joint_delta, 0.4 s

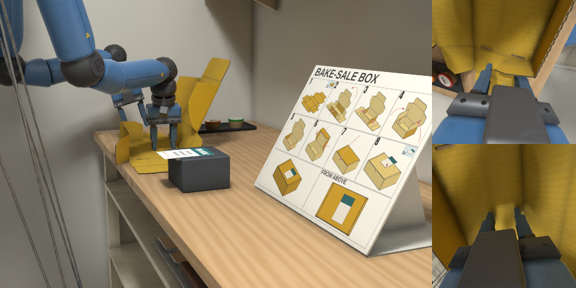R joints -35 14 78 7 -84 -46, 443 78 877, 3 18 -98, 99 -15 1, 45. L joints 10 -11 112 7 -87 -110, 413 247 914, 26 -7 -96, -95 17 -26, 51. Torso joints 806. Base. Camera -78 -1403 1196, 41 89 -20, 91 -42 -1

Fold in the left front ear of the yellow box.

R498499473507528497501 L495494464624507489499 T499 B500500500
